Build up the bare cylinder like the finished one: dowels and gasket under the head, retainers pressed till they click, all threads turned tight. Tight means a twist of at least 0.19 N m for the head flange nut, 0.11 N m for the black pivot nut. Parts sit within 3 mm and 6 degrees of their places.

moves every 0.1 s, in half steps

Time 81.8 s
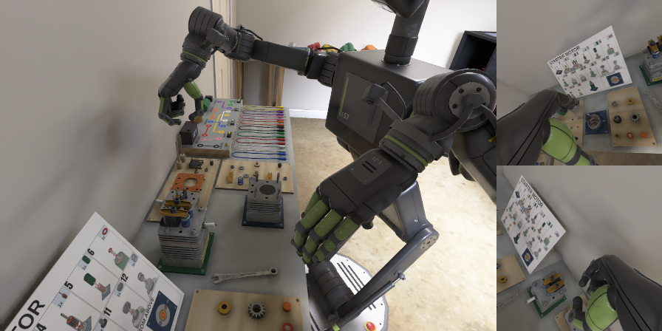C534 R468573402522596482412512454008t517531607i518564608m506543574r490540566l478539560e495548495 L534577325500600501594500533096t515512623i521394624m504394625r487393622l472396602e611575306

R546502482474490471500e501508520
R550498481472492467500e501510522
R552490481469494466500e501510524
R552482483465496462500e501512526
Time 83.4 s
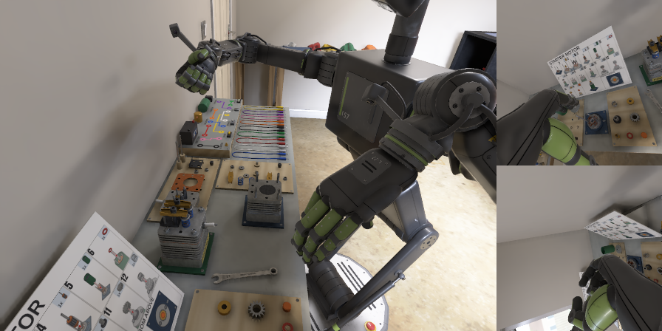C534 R475536401533448421449560439008t517531607i518564608m506543574r490540566l478539560e502557523 L534577325500600501594500533096t515512623i521394624m504394625r487393622l472396602e611575306

R409506560476542424500e519510536
R408532566482544424500
R411552572486544421500
R420574579490544421500e520516532
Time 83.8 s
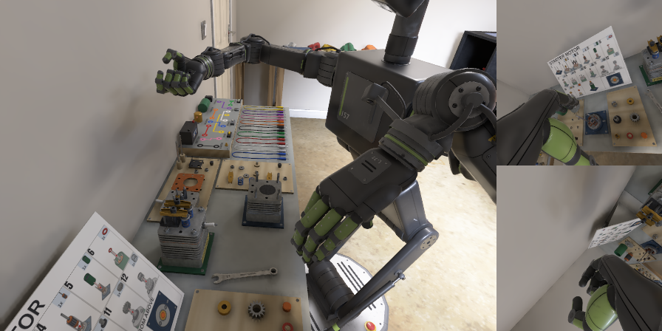C534 R452544416472437428470577444008t517531607i518564608m506543574r490540566l478539560e506559531 L534577325500600501594500533096t515512623i521394624m504394625r487393622l472396602e611575306

R432592583494544420500e523516533
R453610585495542418500
R471616586497542418500
R491620586499540417500e524504529
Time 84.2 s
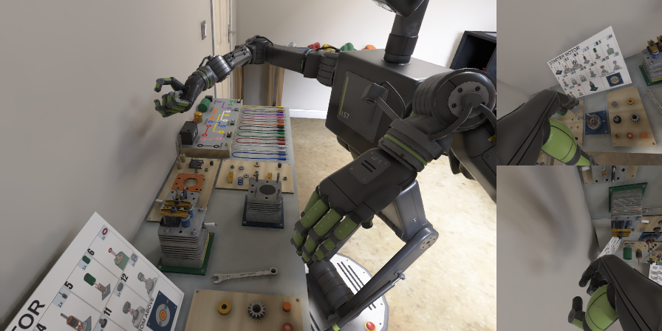C534 R440570435421470446504585447008t517531607i518564608m506543574r490540566l478539560e512561539 L534577326500600501594500533096t515512623i521394624m504394625r487393622l472396602e611575306

R513614583502538419500e523504523
R534612578502536419500e523504525
R551600570500532421500e523504523
R567590564500530423500
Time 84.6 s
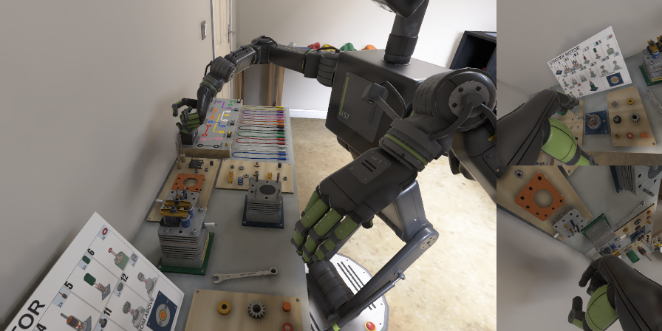C534 R448596453408524469538572442008t517531607i518564608m506543574r490540566l478539560e517562545 L534577326500600501594500533096t515512623i521394624m504394625r487393622l472396602e611575306

R576574557503528427500
R583560550503524429500
R591546545501522431500
R594532538502520435500
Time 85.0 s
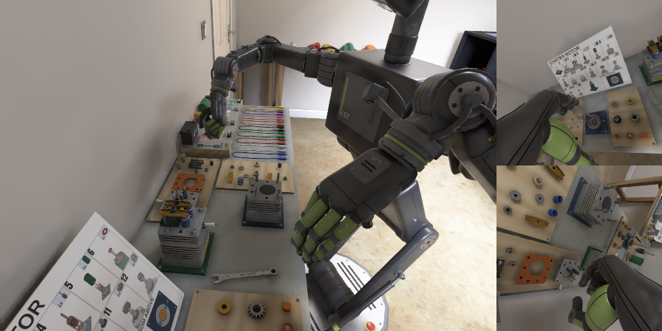C534 R467611464429569485559547435008t517531607i518564608m506543574r490540566l478539560e522562549 L534577325500600501594500533096t515512623i521394624m504394625r487393622l472396602e611575306

R593520532502518439500
R588510527503514445500
R584502525503510449500
R580496522504508451500
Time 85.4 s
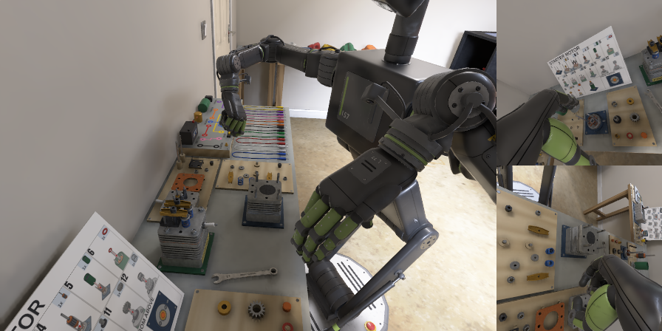C534 R488614471461592493567523429008t517531607i518564608m506543574r490540566l478539560e526563552 L534577326500600501594500533096t515512623i521394624m504394625r487393622l472396602e611575306

R571490519503508457500
R565486516503506463500
R558484515504504467500
R550484512502502471500
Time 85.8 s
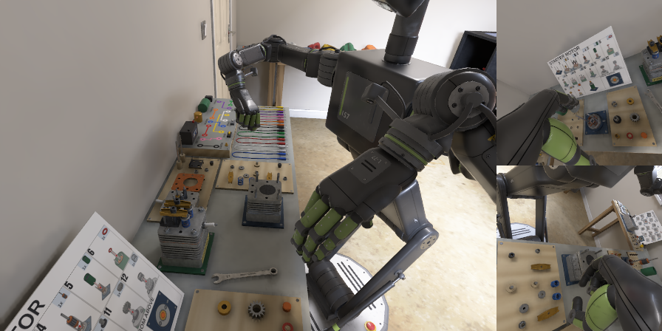C534 R502612474487599497568506427008t517531607i518564608m506543574r490540566l478539560e529563554 L534577326500600501594500533096t515512623i521394624m504394625r487393622l472396602e611575306

R542484511501500476500
R534486510501500480500
R525488509502500484500
R517492506501500490500
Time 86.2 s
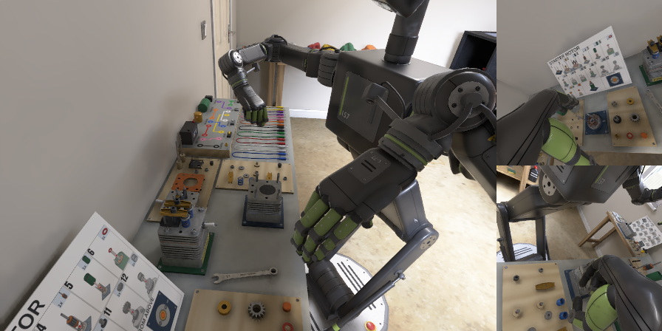C534 R509609476501600497569497427008t517531607i518564608m506543574r490540566l478539560e530563555 L534577326500600501594500533096t515512623i521394624m504394625r487393622l472396602e611575306

R510494503
hold
R502498500500500500500
hold
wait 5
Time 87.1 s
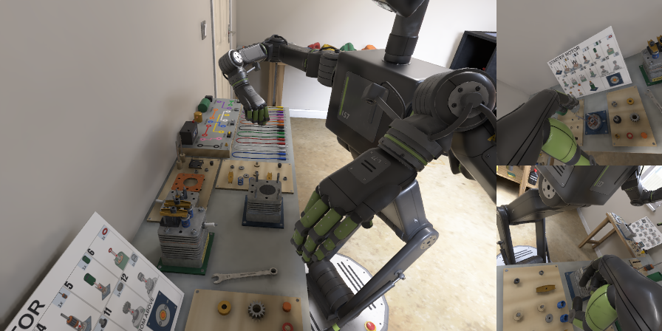C534 R510609476502600498568497427008t517531607i518564608m506543574r490540566l478539560e530563555 L534577326500600501594500533096t515512623i521394624m504394625r487393622l472396602e611575306

R504516499
R504534499
R502554500
R502570500
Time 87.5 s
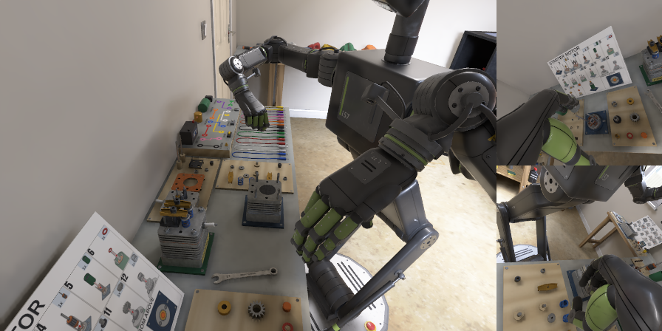C534 R510616476502600498568497427008t517531607i518564608m506543574r490540566l478539560e530564555 L534577326500600501594500533096t515512623i521394624m504394625r487393622l472396602e611575306

R502586502
R502594502
R502596502
R502592502e482516486
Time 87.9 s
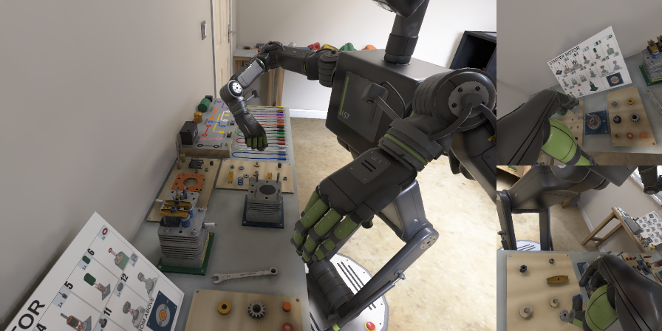C534 R510636476503600497568496427008t517531607i518564608m506543574r490540566l478539560e528569553 L534577326500600501594500533096t515512623i521394624m504394625r487393622l472396602e611575306

R502580502
R500564500
R502548502
R502532502
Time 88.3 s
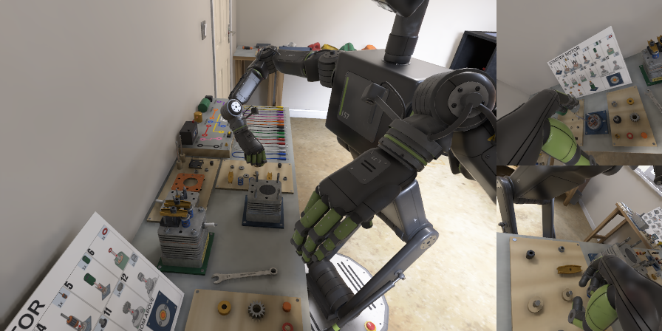C534 R510652476503600497568496427008t517531607i518564608m506543574r490540566l478539560e525572550 L534577325500600501594500533096t515512623i521394624m504394625r487393622l472396602e611575306

R502516502
hold
hold
hold
R505506495
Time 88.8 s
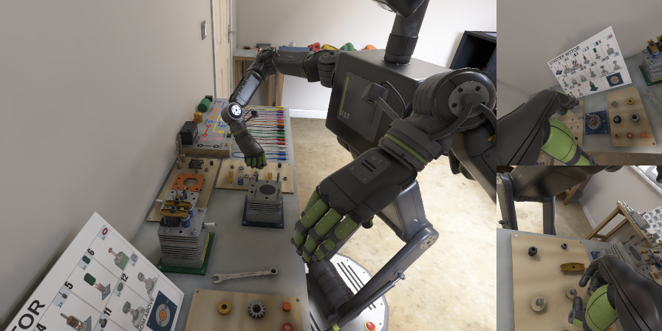C534 R510654476502600497568496427008t517531607i518564608m506543574r490540566l478539560e524573550 L534577326500600501594500533096t515512623i521394624m504394625r487393622l472396602e611575306

R509514493
R509518493
R507516495500500502500
R506516497
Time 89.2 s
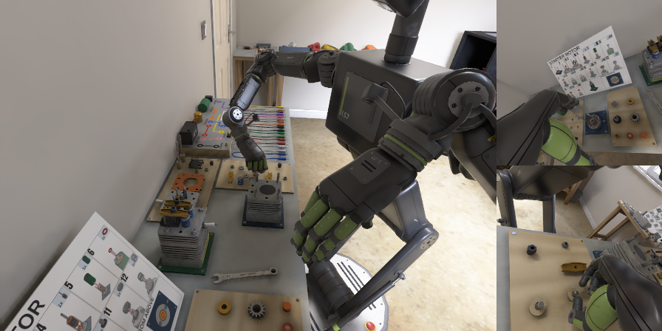C534 R512658474502600497569497427008t517531607i518564608m506543574r490540566l478539560e523575549 L534577325500600501594500533096t515512623i521394624m504394625r487393622l472396602e611575306

R504516499
hold
R500502502
hold
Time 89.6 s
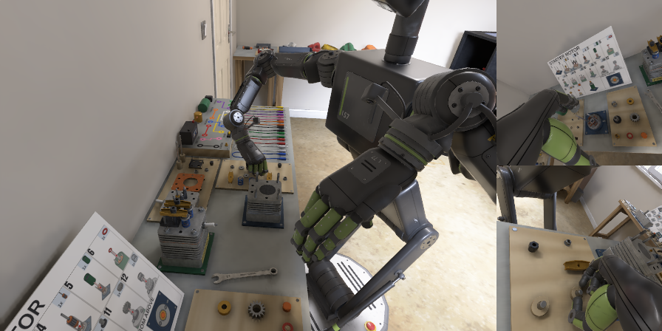C534 R512660474502600497569497427008t517531607i518564608m506543574r490540566l478539560e523576548 L534577326500600501594500533096t515512623i521394624m504394625r487393622l472396602e611575306

R502498500
Rt500505500i500495500
hold
hold
Ri500495500
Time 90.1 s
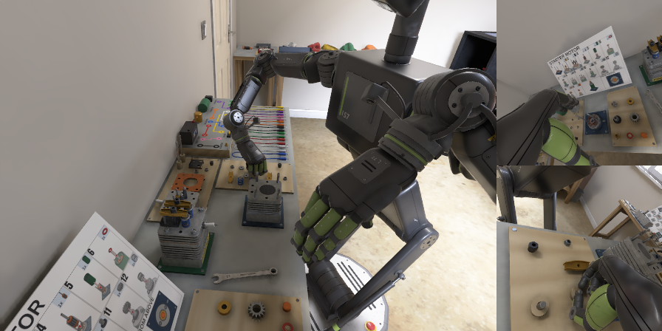C534 R512660474502600497569497427001t517535607i518559608m506543574r490540566l478539560e522576548 L534577326500600501594500533096t515512623i521394624m504394625r487393622l472396602e611575306

Ri500495500
Rt500501500i500495500
Ri500499500
Rt500500499i500498499m500500499l501500499
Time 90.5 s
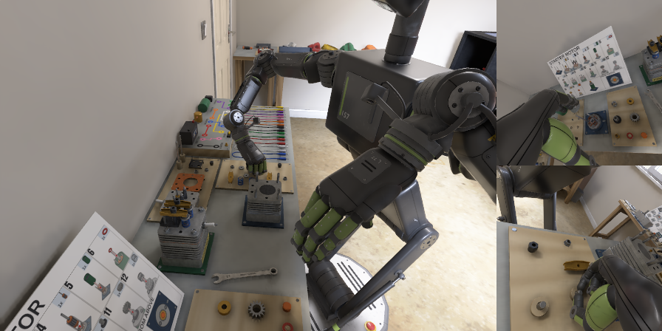C534 R512660474502600497569497427000t517536607i518556608m506543574r490540566l478539560e522576548 L534577326500600501594500533096t515512623i521394624m504394625r487393622l472396602e611575306

Rt501502497i501496497m500500497r500500497l501500497
Rt501503497
Rt501505498i501495498m500500497r500500497
Rt500504499m500500497r500500497l501501497
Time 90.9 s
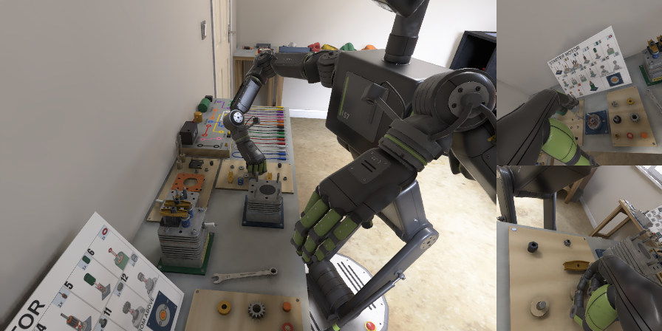C534 R512660474502600497569497427000t518536605i519555607m506543571r490540563l479539557e522576548 L534577325500600501594500533096t515512623i521394624m504394625r487393622l472396602e611575306

Rm500500497
Rm500500497r500500497
Rm500500497r500500497l500500498
Rm500500497l500500498
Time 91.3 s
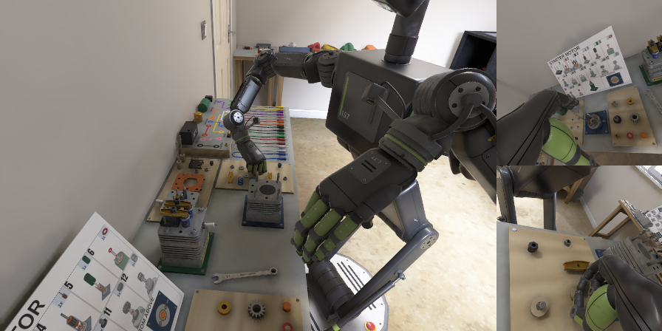C534 R512660474502600497569497427000t517536606i519555608m506543567r490540559l479540554e522576548 L534577325500600501594500533096t515512623i521394624m504394625r487393622l472396602e611575306

R502492502m500500497r500501497l500500498
R502484502
R500480502m500501498l500501499
R500480502
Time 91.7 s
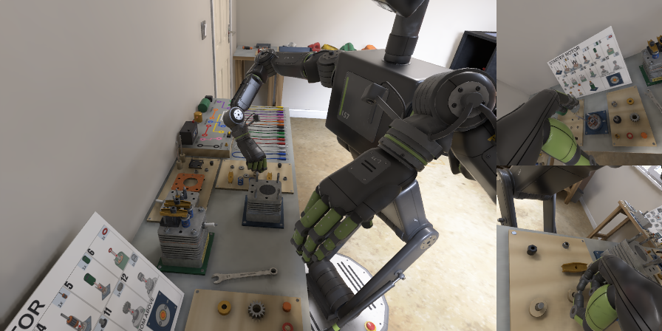C534 R512657474502600497569497427000t517536606i519555608m506544564r490541557l479540552e523575549 L534577326500600501594500533096t515512623i521394624m504394625r487393622l472396602e611575306

R502476500t501505498r499501499l500501499
R502474500
R502482500
Rt501504498m500501499r500502499l500501499
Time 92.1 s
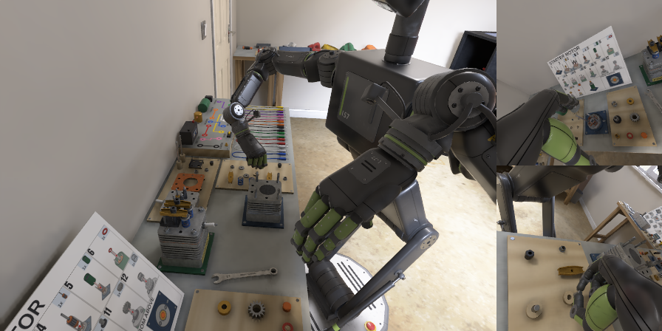C534 R512653474502600497569497427000t518536606i519555608m506544563r490542556l478541551e524573550 L534577325500600501594500533096t515512623i521394624m504394625r487393622l472396602e611575306

hold
hold
R502482500
R502466498
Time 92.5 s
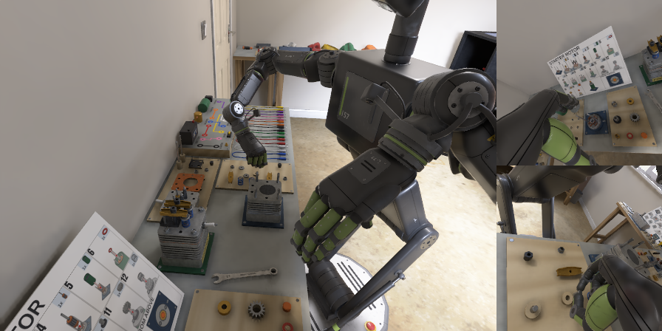C534 R512651474502600497568497427000t518536606i519555608m506545563r490543556l478542550e524573550 L534577326500600501594500533096t515512623i521394624m504394625r487393622l472396602e611575306

R503450494
R504442483
R505436461500502500500e485484490
R506440441500502498500e469486478
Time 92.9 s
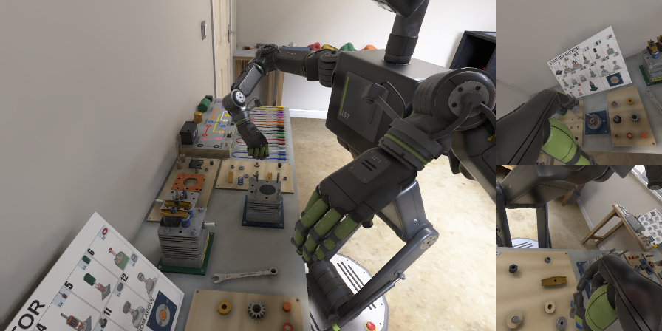C534 R513638468502600497568497427000t518536606i519555608m506545563r490543556l478542550e524570550 L534577326500600501594500533096t515512623i521394624m504394625r487393622l472396602e611575306

R506452425498502498500
R509466412498504498500
R510474408
R510476406498504500500
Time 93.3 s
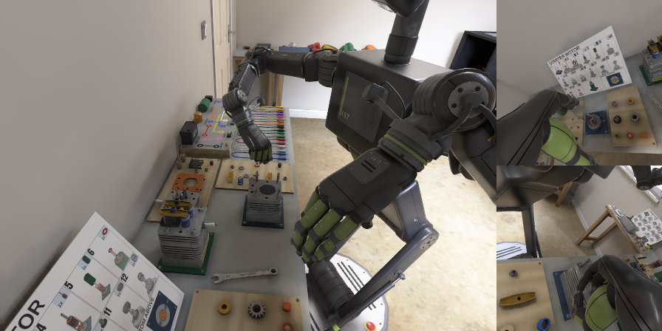C534 R514631449503600497566496425000t518536606i519555608m506545563r490543556l478542550e513570540 L534577325500600501594500533096t515512623i521394624m504394625r487393622l472396602e611575306

R510476406498504500500e447496430
R510478408e450496426
R508478408498502498500e456498423
R508480408498504498500e459494421
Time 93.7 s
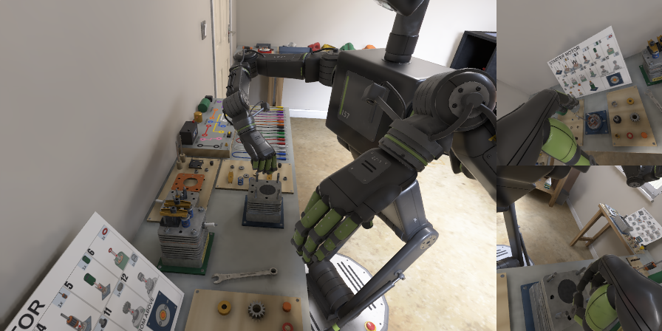C534 R516626428504600496565494424000t518536606i519555608m506545563r490543556l478542550e502570523 L534577325500600501594500533096t515512623i521394624m504394625r487393622l472396602e611574306

R509494416498504500500 Le494502501
R511512428
R504532457498502500500
R502552488
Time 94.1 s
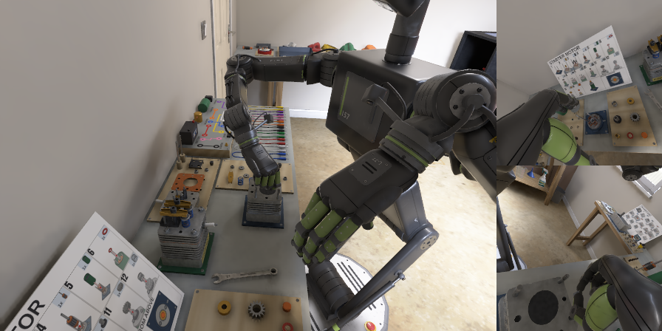C534 R518631414504600496563494423000t518536606i519555608m506545563r490543556l478542550e497571508 L534577325500600501594500533096t515512623i521394624m504394625r487393622l472396602e611575306

R500546502
R503532506
R501516504
R500504502
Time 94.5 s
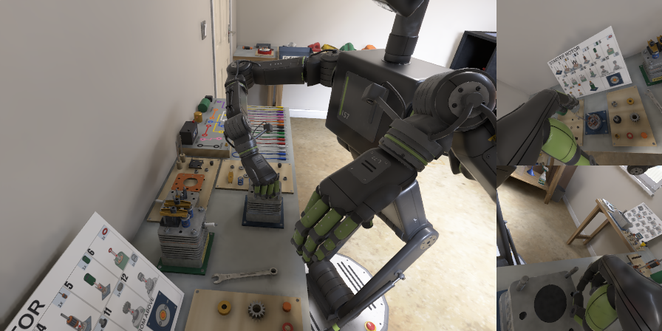C534 R517638415504600495563493423000t518536606i519555608m506545563r490543556l478542550e497575508 L534577325500600501594500533096t515512623i521394624m504394625r487393622l472396602e611575306

Rt500504499i501495497
R502498502
hold
R503498504504500499500
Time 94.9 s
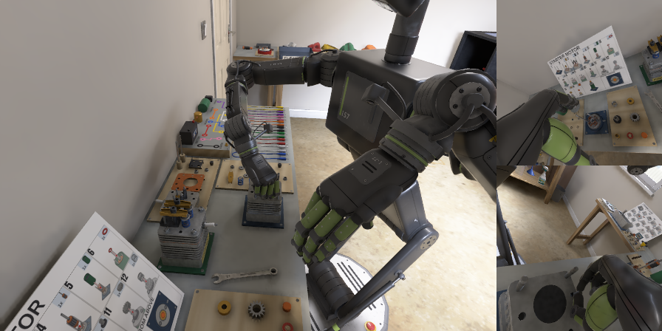C534 R518638415504600495563494423000t517536606i519555608m506545563r490543556l478542550e497575508 L534577325500600501594500533096t515512623i521394624m504394625r487393622l472396602e611575306

R503496504508500499500
R502496502510500499500
R502496502510500501500
R504498501510500501500
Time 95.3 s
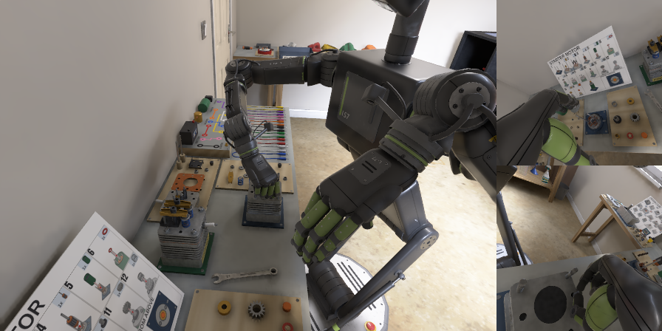C534 R518637415504600503563499422000t517536606i519555608m506545563r490543556l478542550e496574505 L534577325500600501594500533096t515512623i521394624m504394625r487393622l472396602e611575306

R504498501512500498500
R502496502512500498500
R502496502510500499500
R503496504510500499500
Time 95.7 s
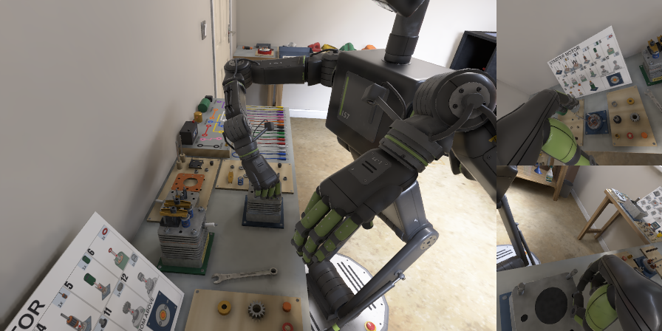C534 R518637415506599511563505423000t517536606i519555608m506545563r490543556l478542550e495572501 L534577325500600501594500533096t515512623i521394624m504394625r487393622l472396602e611575306

R504496503510500499500
R502498502510500501500
R502498502510500501500
R502498502506500499500
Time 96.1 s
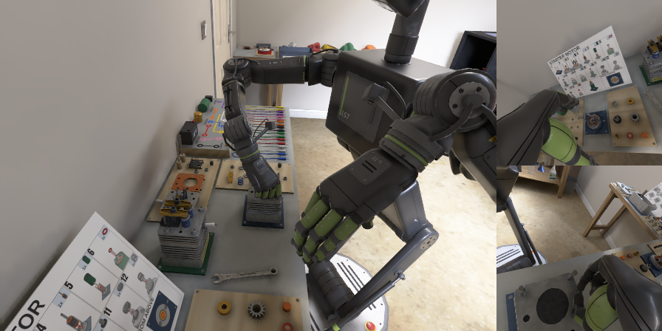C534 R519637415506598519563511423000t517536606i519555608m506545563r490543556l478542550e494570497 L534577325500600501594500533096t515512623i521394624m504394625r487393622l472396602e611575306

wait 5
R501498504
hold
hold
hold
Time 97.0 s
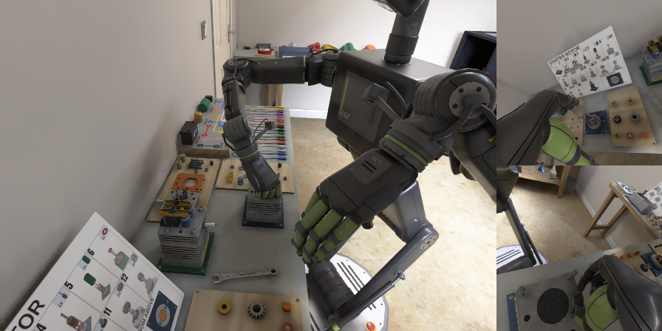C534 R519637416506598519563511423000t517536606i519555608m506545563r490543556l478542550e494571497 L534577325500600501594500533096t515512623i521394624m504394625r487393622l472396602e611575306

R502500502498500498500
R502502502496500497500
R502502502
R502504502
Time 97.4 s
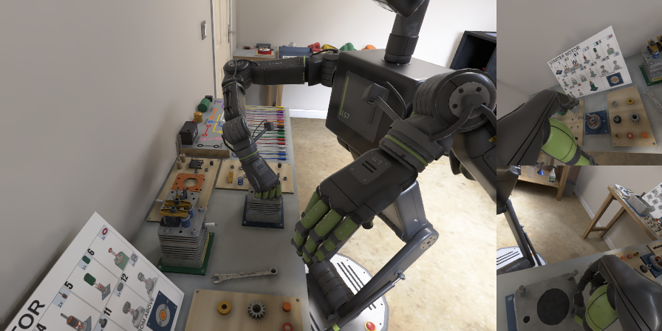C534 R519637416508598517563508423000t517536606i519555608m506545563r490543556l478542550e495572498 L534577325500600501594500533096t515512623i521394624m504394625r487393622l472396602e611575306

R502506502
R503506504
hold
hold
